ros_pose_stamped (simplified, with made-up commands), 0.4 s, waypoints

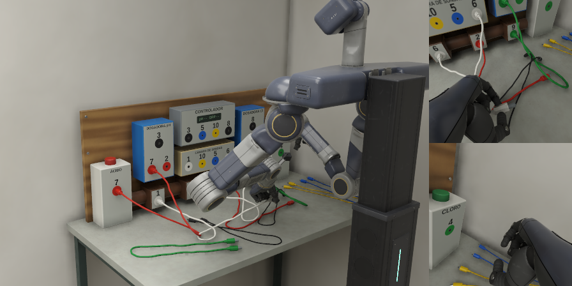R 511 -349 208, 40 -24 -88, 13 -94 31, 12, tips 17 28 106, 17 67 108, 6 43 74, -10 40 66, -21 39 59. L 375 -54 74, -9 -48 -87, -99 8 6, 3, tips 18 -34 106, 18 -59 108, 7 -45 61, -10 -41 56, -22 -42 50. Base. Camera -866 1221 769, 75 -61 -26, -63 -78 1
right_pose: {position: {x: 0.5109, y: -0.3492, z: 0.2078}, orientation: {x: 0.966, y: 0.096, z: 0.193, w: 0.143}}
right_gripper: {position: 0.0124}
right_thumb: {thumb_x: 0.0169, thumb_y: 0.0277, thumb_z: 0.1062}
right_index: {index_x: 0.0174, index_y: 0.0667, index_z: 0.1076}
right_middle: {middle_x: 0.0061, middle_y: 0.0435, middle_z: 0.0739}
right_ring: {ring_x: -0.0098, ring_y: 0.0400, ring_z: 0.0660}
right_little: {little_x: -0.0212, little_y: 0.0392, little_z: 0.0592}
left_pose: {position: {x: 0.3752, y: -0.0540, z: 0.0740}, orientation: {x: 0.661, y: -0.708, z: 0.147, w: 0.203}}
left_gripper: {position: 0.0027}
left_thumb: {thumb_x: 0.0179, thumb_y: -0.0343, thumb_z: 0.1060}
left_index: {index_x: 0.0182, index_y: -0.0587, index_z: 0.1082}
left_middle: {middle_x: 0.0067, middle_y: -0.0451, middle_z: 0.0609}
left_ring: {ring_x: -0.0099, ring_y: -0.0415, ring_z: 0.0555}
left_little: {little_x: -0.0218, little_y: -0.0420, little_z: 0.0504}
base: {forward: 0.0000, left: 0.0000, turn_left: 0.000}

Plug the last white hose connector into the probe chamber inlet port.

right_pose: {position: {x: 0.5111, y: -0.3495, z: 0.2074}, orientation: {x: 0.966, y: 0.096, z: 0.192, w: 0.143}}
right_gripper: {position: 0.0126}
right_thumb: {thumb_x: 0.0170, thumb_y: 0.0277, thumb_z: 0.1062}
right_index: {index_x: 0.0173, index_y: 0.0665, index_z: 0.1075}
right_middle: {middle_x: 0.0061, middle_y: 0.0437, middle_z: 0.0739}
right_ring: {ring_x: -0.0099, ring_y: 0.0399, ring_z: 0.0659}
right_little: {little_x: -0.0210, little_y: 0.0392, little_z: 0.0592}
left_pose: {position: {x: 0.4239, y: -0.0191, z: 0.1086}, orientation: {x: 0.807, y: -0.531, z: 0.131, w: 0.221}}
left_gripper: {position: 0.0000}
left_thumb: {thumb_x: 0.0198, thumb_y: -0.0530, thumb_z: 0.0946}
left_index: {index_x: 0.0222, index_y: -0.0395, index_z: 0.0959}
left_middle: {middle_x: 0.0067, middle_y: -0.0456, middle_z: 0.0616}
left_ring: {ring_x: -0.0102, ring_y: -0.0434, ring_z: 0.0551}
left_little: {little_x: -0.0213, little_y: -0.0414, little_z: 0.0507}
